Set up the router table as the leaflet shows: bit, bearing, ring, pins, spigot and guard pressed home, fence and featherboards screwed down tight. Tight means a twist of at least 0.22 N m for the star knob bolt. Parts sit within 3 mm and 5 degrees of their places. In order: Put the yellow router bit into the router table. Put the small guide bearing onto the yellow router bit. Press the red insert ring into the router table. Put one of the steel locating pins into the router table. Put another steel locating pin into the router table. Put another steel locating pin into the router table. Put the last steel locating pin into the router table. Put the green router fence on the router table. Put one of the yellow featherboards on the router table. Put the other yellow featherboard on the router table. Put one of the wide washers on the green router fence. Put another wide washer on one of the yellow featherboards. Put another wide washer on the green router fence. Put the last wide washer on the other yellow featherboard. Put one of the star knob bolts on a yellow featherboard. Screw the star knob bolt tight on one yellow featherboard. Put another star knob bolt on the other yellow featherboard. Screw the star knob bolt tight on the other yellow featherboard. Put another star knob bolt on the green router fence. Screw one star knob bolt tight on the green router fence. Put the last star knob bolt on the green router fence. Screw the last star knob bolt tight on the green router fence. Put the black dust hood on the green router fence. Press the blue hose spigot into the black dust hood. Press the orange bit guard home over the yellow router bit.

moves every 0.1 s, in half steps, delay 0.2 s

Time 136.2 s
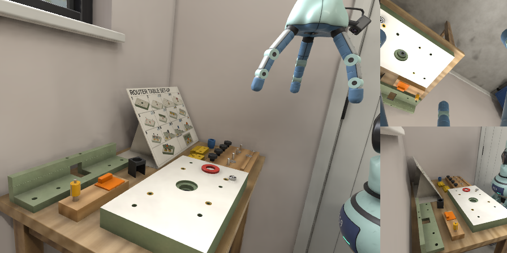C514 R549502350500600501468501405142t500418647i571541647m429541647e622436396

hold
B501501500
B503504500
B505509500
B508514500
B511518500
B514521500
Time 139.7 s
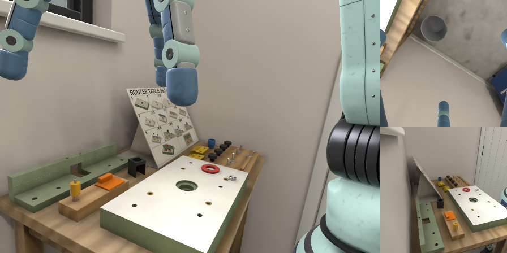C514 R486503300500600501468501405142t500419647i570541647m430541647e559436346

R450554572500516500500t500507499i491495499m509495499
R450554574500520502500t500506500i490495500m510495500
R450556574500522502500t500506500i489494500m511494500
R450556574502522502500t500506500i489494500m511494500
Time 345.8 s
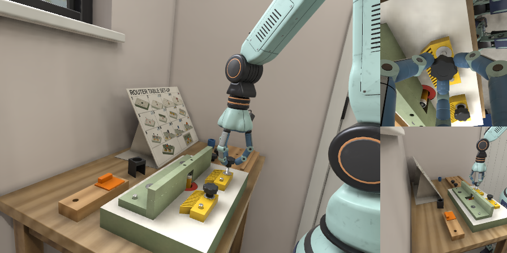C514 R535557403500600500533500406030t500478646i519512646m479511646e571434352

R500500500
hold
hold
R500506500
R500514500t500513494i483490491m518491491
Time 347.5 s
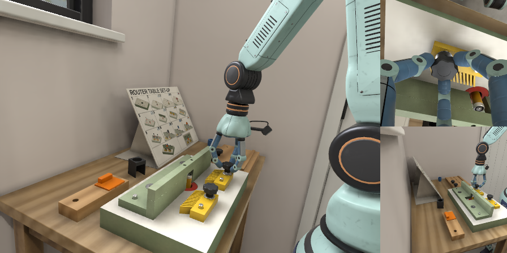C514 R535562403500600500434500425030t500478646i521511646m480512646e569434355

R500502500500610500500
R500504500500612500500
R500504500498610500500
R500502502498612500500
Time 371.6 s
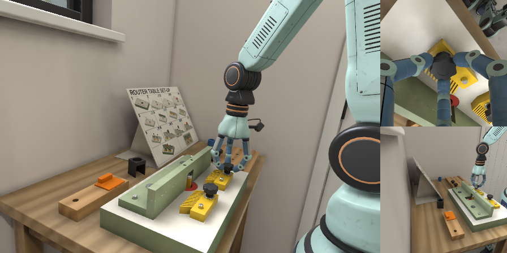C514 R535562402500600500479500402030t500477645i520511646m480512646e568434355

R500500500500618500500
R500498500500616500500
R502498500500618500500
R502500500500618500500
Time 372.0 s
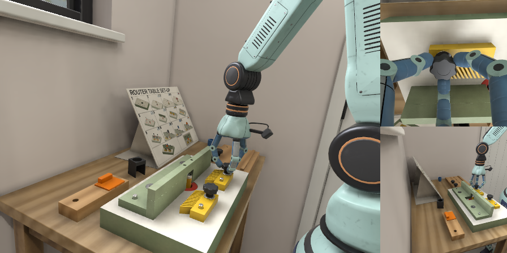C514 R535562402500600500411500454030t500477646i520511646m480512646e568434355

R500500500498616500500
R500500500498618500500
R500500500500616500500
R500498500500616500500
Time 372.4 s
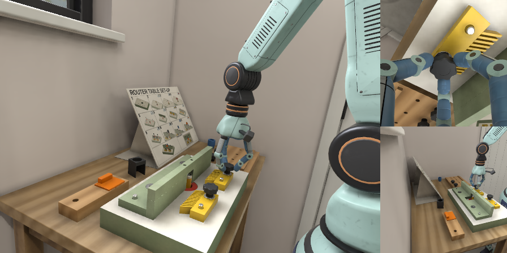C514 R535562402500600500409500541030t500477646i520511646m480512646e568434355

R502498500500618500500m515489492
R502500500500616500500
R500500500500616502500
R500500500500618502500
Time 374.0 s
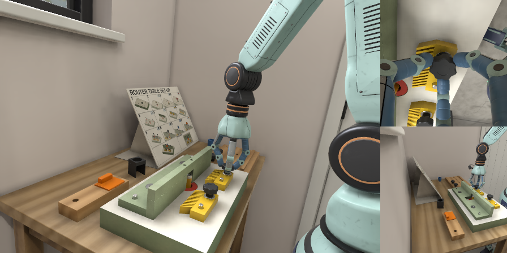C514 R535562402500600500573500432030t500477646i520511646m480511646e568434355

R500498500500500500500t500508497i488495495m511493495
Rt500502499i497499499m503498499
Rt500499500i501501500m499501500
Rt500497500i503502500m497501500
Rt500497500m498501500
hold
Ri502501500m498501500
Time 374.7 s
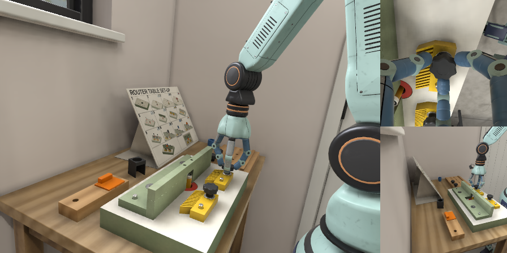C514 R535562402500600500571500429034t500475646i522512646m478512646e569434355

Rt500499500
R500500500500490500500i502501500m498501500
R500500500500448500500m499501500
R500500500500406500500t500499500
R500502500500388500500
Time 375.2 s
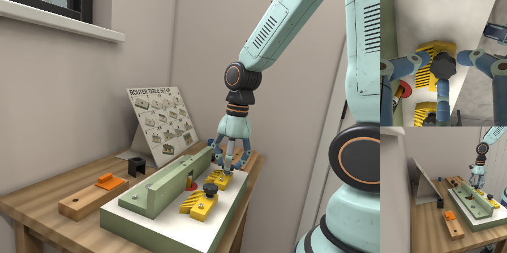C514 R535562402500600500573500431040t500472646i524514646m475513646e569434355

R500500500502386500500
R500500500502386500500
R500500500500386500500
R500500502500386500500
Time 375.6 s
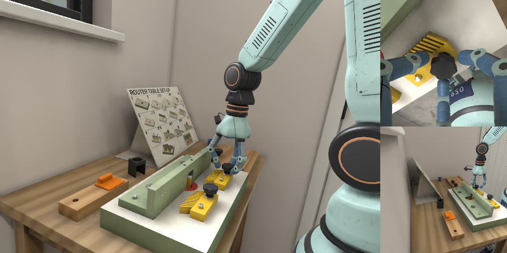C514 R535562403500600500600500503041t500471646i525514646m475514646e568434355

R500500502500386500500
R500500500500388500500
R500500498502386500500
R500500500502386500500
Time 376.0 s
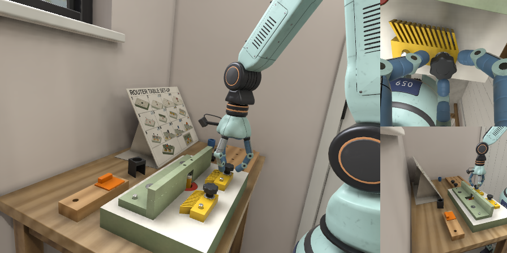C514 R535562403500600500562500578041t500471646i525514646m475514646e568434355

R500500500500386500500
R500500500500386500500
R500500500500386500500
R500500500500386500500
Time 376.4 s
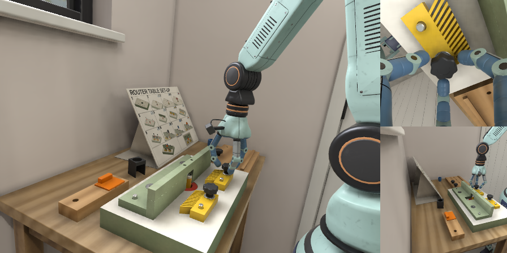C514 R535562403500600500480500598041t500471646i525514646m475514646e568434355

R500500500500386500500
R500500500502386500500
R500500500502386500500
R500500500500386500500
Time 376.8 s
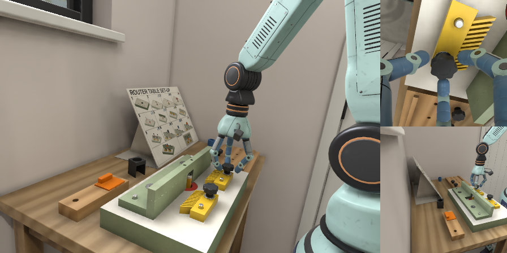C514 R535562403500600500412500548041t500471646i525514646m475514646e568434355

R500500500500396500500
R500500500502438500500
hold
hold
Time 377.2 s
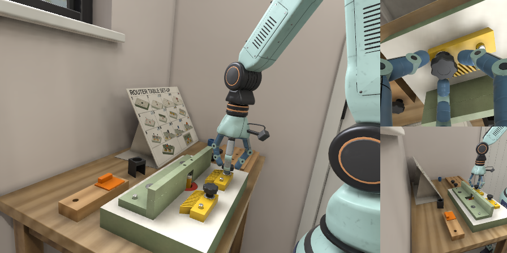C514 R535562403500600500406499467041t500471646i525514646m475514646e568434355

Rm501500500
Rt500511500i490495500m510494500
hold
Rt500508501i493496501m506496500
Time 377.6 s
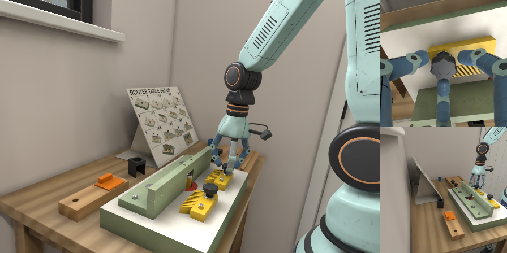C514 R535562403500600500409500459041t500471646i525514646m475514647e569434355

Rt500505496i492495495m510494494
Rt500515491i479488487m522487486
Rt500524485i470482477m532482476
R500500500498528500500i471483479m531483478
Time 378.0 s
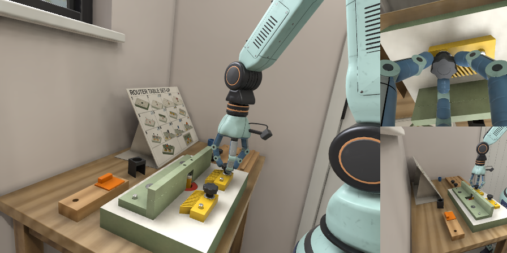C514 R535562403500600501409500459031t500477647i521512647m479512647e569434355

R502498500498574500500i471484480m530483479
R502498500500602500500t500523488
R500498500500608500500m528480479
R500498500500610500500i470485480
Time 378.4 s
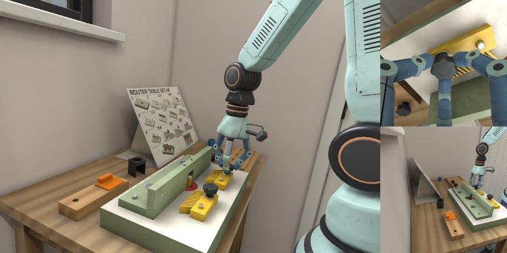C514 R535562403500600500400500495029t500478645i520510646m481513646e568434355

R500498500498612500500
R500498500498612500500
R500498500500610500500
R500498500500608500500
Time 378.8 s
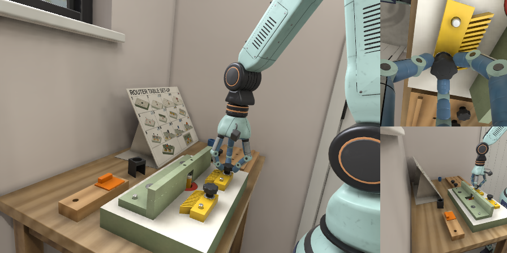C514 R535562403500600500430500571029t500478645i520511646m480511646e568434355

R500498500500610500500
R500498500500610500500
R500498500500612500500
R500498500498596502500
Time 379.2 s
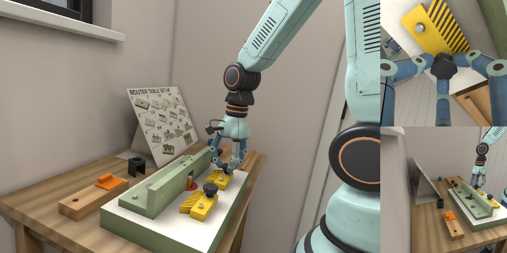C514 R535562402501600500505500600029t500478645i520511646m480510646e568434356

R500498500500572502500
R500498502500558500500
R500498502500552500500i470486480m530483480
R500498500500552500500
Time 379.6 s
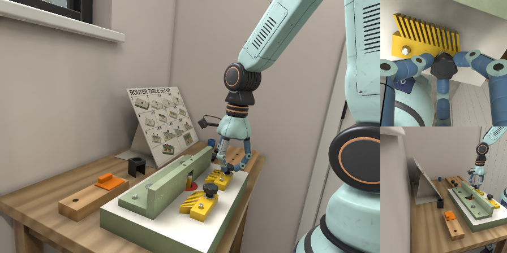C514 R535563402500600500565500576029t500478645i520510646m480511646e568434355

R500498500500554500500
R500498502500554500500
R500498502500554500500
R500498502500552500500
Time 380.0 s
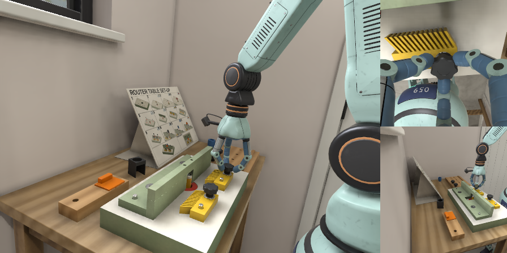C514 R535563402500600500590500544029t500478645i521510646m481512646e568434356

R500498502500554500500i468488480m528480480
R500498502500544500500
R500498502500530500500
R502498502500522500500i467490480m526478480
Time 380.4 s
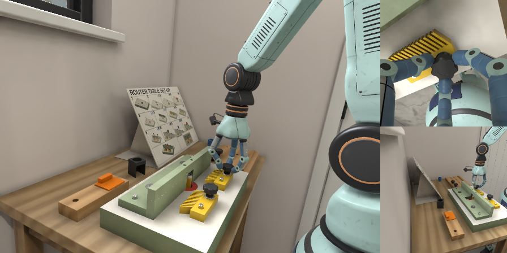C514 R535563402500600500600500507029t500478645i522508646m482513646e568434356

R502498502500520500500
R502498502500518500500i466491480
R502498502500518500500
R500500500500498500500i466492480m525477480
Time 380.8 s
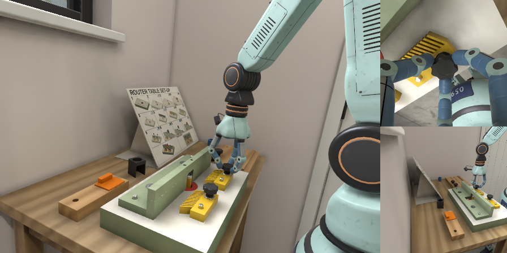C514 R535563402500600500600500490029t500478645i522508646m482513646e568434356

hold
hold
Ri466492479m525477479
hold
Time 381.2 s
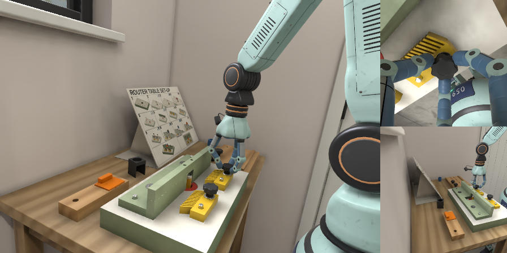C514 R535563402500600500600500490029t500478645i521509646m482512646e568435356

Rt500519490i470492483m523480483
R502500500500496500500t500508497i487496495m510491495
R500500500500490500500t500499500i501500500m500501500
R500498500500490500500t500498500i502501500m498501500
Rt500496500i504502500m496502500
R500484500t500494500i504504500m494502500
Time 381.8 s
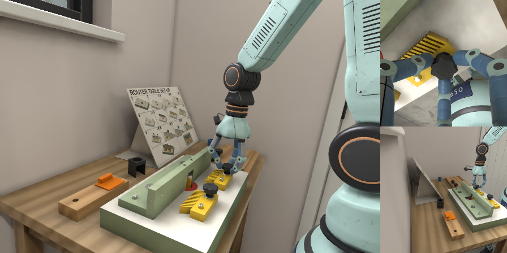C514 R535563402500600500600500495031t500477645i522509646m481513646e568434356

R500466502500500500500t500494500i504505500m494502500
R502456526500486500500t500496501i502504501
R500452556500466500500
R500466578500444500500
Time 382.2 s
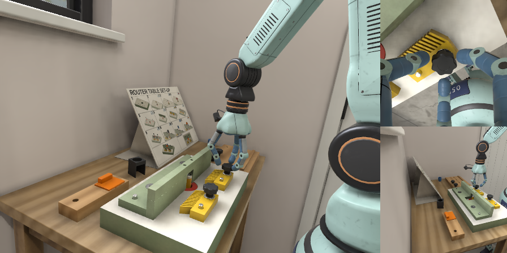C514 R535559403500600500600500497042t500471646i526513646m475515646e570434353

R501488586500426500500
R503502586502418500500
R502508582502414500500
R502510576502414500500
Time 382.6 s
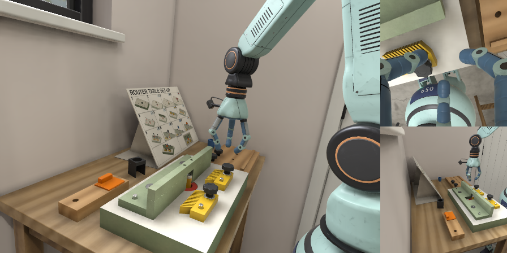C514 R535552418500600499593500536046t500469646i527515647m473516646e567435358

R502510574502414500500
R502510574502414500500
R502512574502416500500
R502514580502414500500
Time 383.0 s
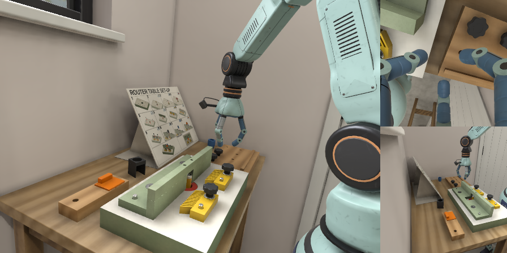C514 R536553435500600499552501586046t500469647i527515647m473516646e562439371

R503516584502416500500
R500524580502426500500
R502530570502440500500
R502530546502462500500
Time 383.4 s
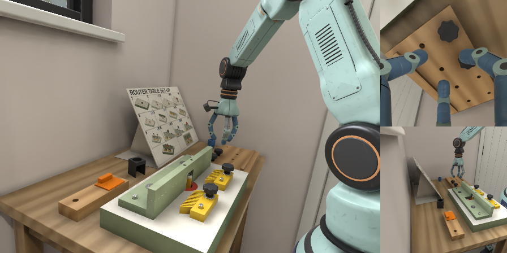C514 R537556453500600499490501599046t500469647i527515647m473516646e558445385

R500526524502484500500
R501516508502494500500
R500506502
hold
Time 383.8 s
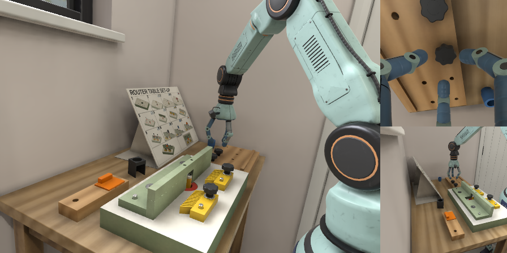C514 R537563464501600500460501592046t500469647i527515647m473516646e556451395

hold
R498518500
R498536500500500502500
R500540500
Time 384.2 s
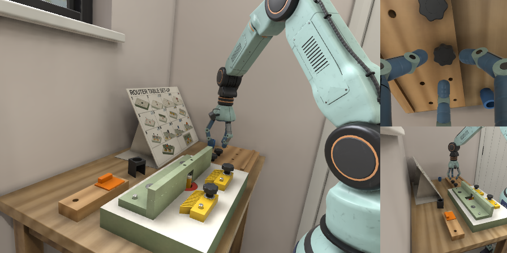C514 R537564464501600500459500591046t500469647i527515647m473516646e556452395

R500530502
R500518500
hold
hold
